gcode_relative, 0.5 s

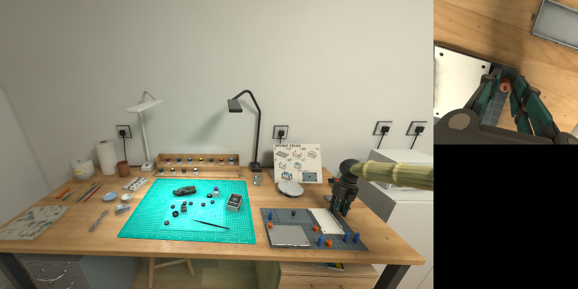R 676 -706 33, -1 0 -100, -19 -98 0, 28. Base. Camera 142 -28 646, 91 -15 -38, -16 -99 -1

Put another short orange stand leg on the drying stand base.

G91 G1 X-0.2 Y2.5 Z1.4 A0.0 B0.0 C0.0 S0.1
